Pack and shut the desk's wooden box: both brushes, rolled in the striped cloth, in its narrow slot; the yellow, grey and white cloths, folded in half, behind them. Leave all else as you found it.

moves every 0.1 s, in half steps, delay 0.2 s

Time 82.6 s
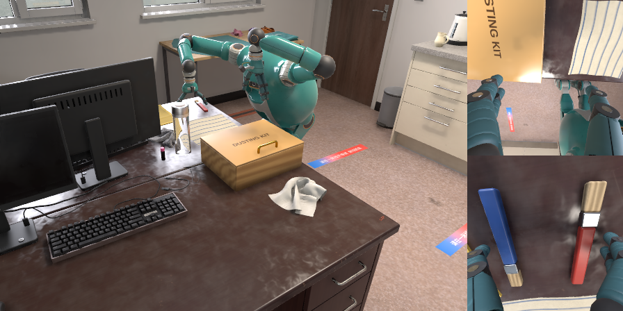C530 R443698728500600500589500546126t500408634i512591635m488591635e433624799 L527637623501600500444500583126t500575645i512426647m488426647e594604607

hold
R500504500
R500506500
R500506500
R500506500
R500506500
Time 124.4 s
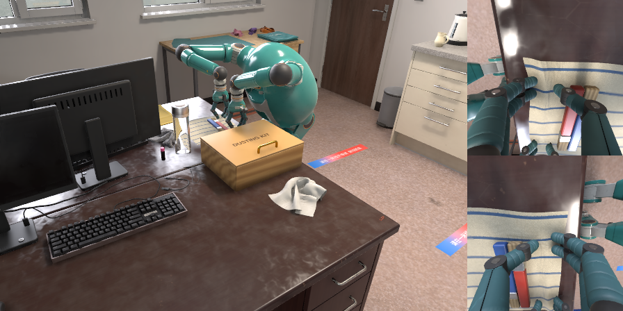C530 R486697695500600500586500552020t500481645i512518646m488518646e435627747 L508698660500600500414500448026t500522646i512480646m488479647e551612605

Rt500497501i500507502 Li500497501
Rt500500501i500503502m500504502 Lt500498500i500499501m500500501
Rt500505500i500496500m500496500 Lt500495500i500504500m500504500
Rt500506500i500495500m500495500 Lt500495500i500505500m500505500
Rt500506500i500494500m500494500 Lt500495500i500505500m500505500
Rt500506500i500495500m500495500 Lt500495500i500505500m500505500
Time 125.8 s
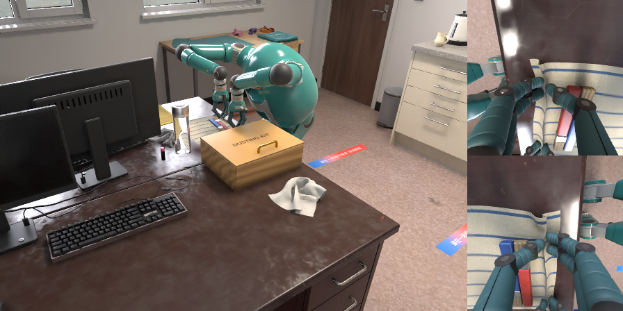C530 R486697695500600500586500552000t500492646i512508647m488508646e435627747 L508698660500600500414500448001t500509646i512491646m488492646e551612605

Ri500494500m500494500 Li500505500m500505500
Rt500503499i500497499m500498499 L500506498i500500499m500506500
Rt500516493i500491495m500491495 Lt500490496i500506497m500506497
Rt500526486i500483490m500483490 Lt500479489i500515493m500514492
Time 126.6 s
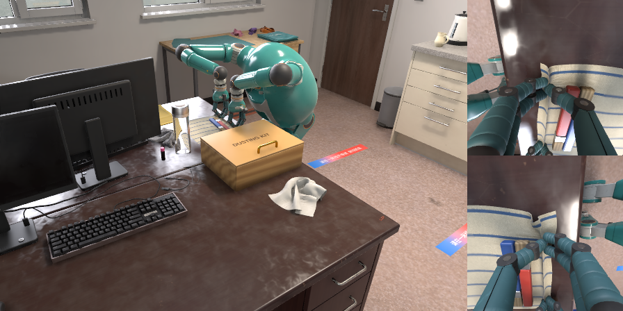C530 R486697695500600500586500552000t500494645i512505647m488504646e435627747 L508698660500600500414500448000t500507645i512497645m488497646e551612605

R498506500
R498508500
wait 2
R498506500 L500502498
R498502500 L500498498
R498498500 L497492497
R496494501 L497486495
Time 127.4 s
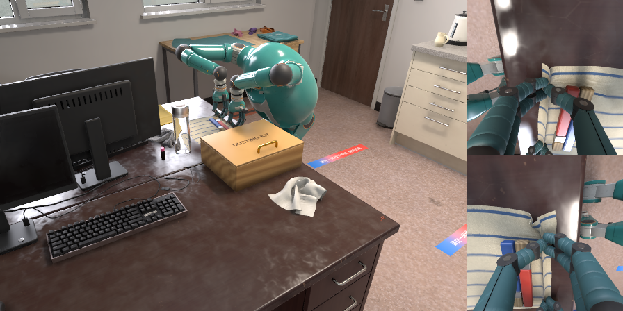C530 R486697695500600500586500552000t500495645i512505647m488504646e435627747 L508698660500600500414500448000t500506645i512497645m488497646e551612605

R494490499 L493482495
R491488498 L490482494
R491488496 L486484491
R489488496 L483484489
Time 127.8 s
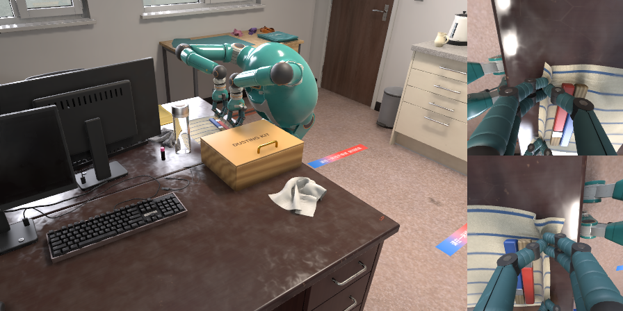C530 R485695694500600500586500552000t500495645i512505647m488504646e435626747 L507695659500600500414500448000t500506645i512497645m488497646e552611605

R487490497 L481486490
R487492495 L479490488
R486496493 L481496488
R484498493 L481500488
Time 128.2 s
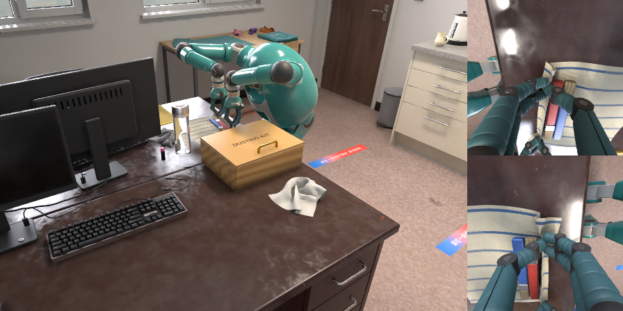C530 R483693693500600500585500552000t500495645i512505647m488504646e434625748 L503691657500600500414500448000t500506645i512497645m488497646e552610606

R485500495 L481504488
R485502495 L481506488
R487504495 L481508490
R487504495 L484508491
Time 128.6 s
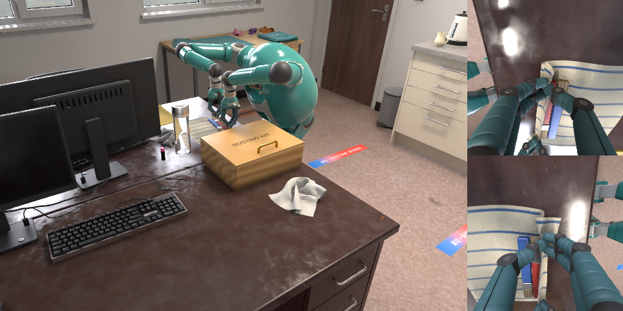C530 R480693692500600500586500552000t500495645i512505647m488504646e434625749 L499692655500600500414500448000t500506645i512497645m488497646e551610606

R489502496 L488508492
R494502499 L493506495
R496502501 L497504497
hold
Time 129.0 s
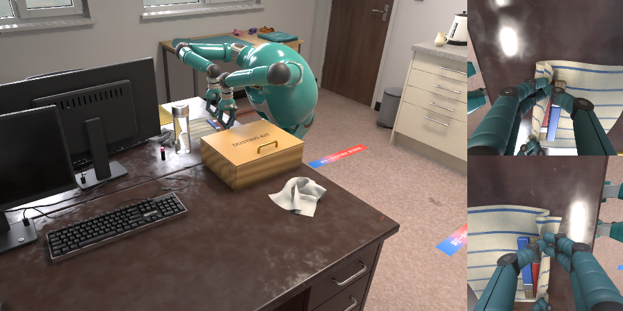C530 R478693690500600500586500552000t500495645i512505647m488504646e434626749 L496693653500600500414500448000t500506645i512497645m488497646e549611606

L500502498
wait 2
R498498502 L500498498
R498496500 L500496498
R498492500 L500492498e501490504
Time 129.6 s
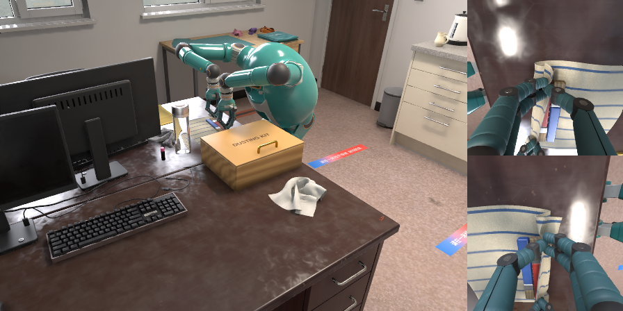C530 R477693690500600500586500552000t500495645i512505647m488504646e434626750 L496693653500600500414500448000t500506645i512497645m488497646e549612606

R498490500 L500488498
R496488501 L500486498
R496486499 L500484498
R496486499 L498482498
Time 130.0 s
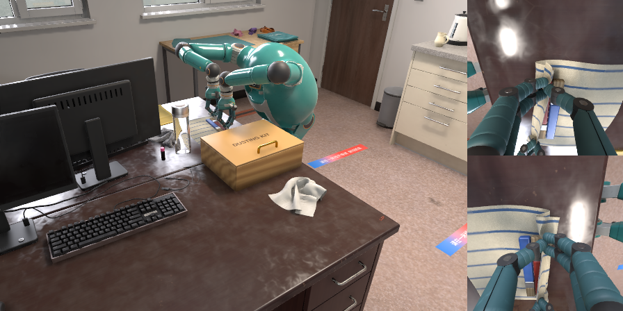C530 R477691690500600500585500552000t500495645i512505647m488504646e434625750 L496691653500600500414500448000t500506645i512497645m488497646e549610607

R496486501 L497482497
R496484501 L500484498
R496486499 L500484498
R496488499 L500486498
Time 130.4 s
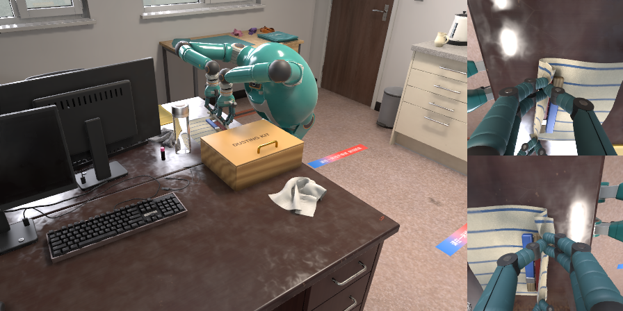C530 R476688690500600500586500552000t500495645i512505647m488504646e434624750 L495687653500600500414500448000t500506645i512497645m488497646e550609607

R498490500 L500488498
R498492500e502488502 L500490498
R498494500 L500492498
hold
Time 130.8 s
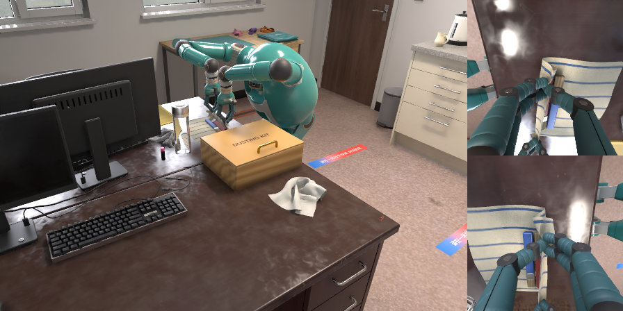C530 R476686689500600500586500552000t500495645i512505647m488504646e434622750 L495685653500600500414500448000t500506645i512497645m488497646e551608607

hold
hold
R498500500 L498500498
R494500499 L495500497
R491502498 L492502494
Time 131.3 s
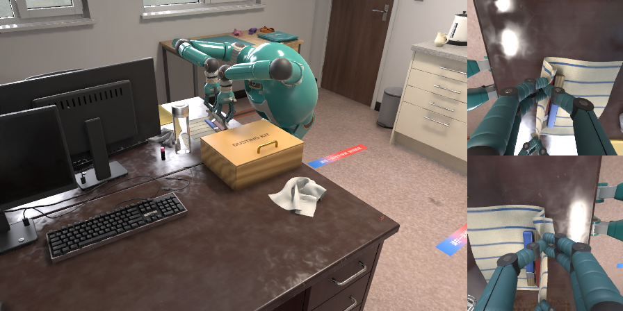C530 R476685689500600500586500552000t500495645i512505647m488504646e434621751 L495684653500600500414500448000t500506645i512497645m488497646e551607607

R489504496 L488502492
R486504493 L486504491
R484506493 L484506491
R484508493 L484508491
